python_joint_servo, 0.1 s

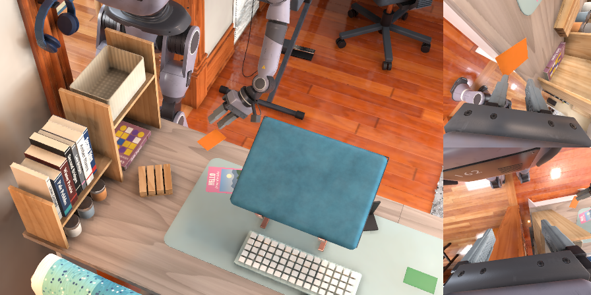R joints 141 1 -89 81 -39 98 -96, 275 46 476, 0 0 -100, 0 100 0, 94. L joints 37 94 -86 90 -8 40 -31, 331 472 40, 46 -58 -68, 40 -54 74, 36. Torso joints 374. Camera 1550 1022 1510, -59 -25 -77, -42 91 2
right.servo_j([2.467, 0.009, -1.553, 1.406, -0.683, 1.717, -1.667])
right.gripper.move(0.094)
left.servo_j([0.641, 1.648, -1.502, 1.567, -0.138, 0.704, -0.549])
left.gripper.move(0.036)
torso.move(0.374)

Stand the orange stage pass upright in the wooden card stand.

left.servo_j([0.627, 1.651, -1.616, 1.533, 0.213, 0.779, -0.815])
